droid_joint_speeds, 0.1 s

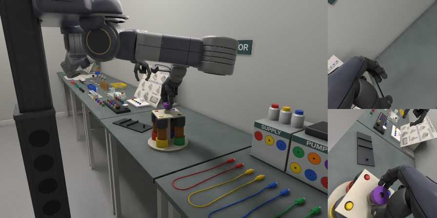R joints 38 82 -98 106 88 -49 -13, 399 -8 975, 0 -1 -100, 19 98 -1, 45, tips 15 17 124, 24 76 125, 6 77 125, -10 40 66, -21 39 59. L joints 86 64 -70 106 68 -77 1, 454 378 1033, 0 0 -100, -99 16 0, 36, tips 15 -21 124, 24 -72 126, 6 -73 125, -10 -40 66, -21 -39 60. Torso joints 627. Base. Camera -102 -842 1245, 48 83 -29, 87 -50 -1

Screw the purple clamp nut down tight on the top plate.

[-0.29, -0.61, 0.74, -0.69, 0.61, -1.34, -2.03, 0.55, -0.001, 0.012, 0.000, 0.000, 0.000, 0.000, 0.000, 0.000, 0.000, 0.000, 0.000, 0.000, 0.000, 0.000, 0.000, -0.02, 0.05, 0.04, 0.00, 0.04, -0.03, 0.03, 0.62, 0.000, 0.000, 0.000, 0.000, 0.000, 0.000, 0.000, 0.000, 0.000, 0.000, 0.000, 0.000, 0.000, 0.000, 0.000, -0.020, 0.000, 0.000, 0.00]
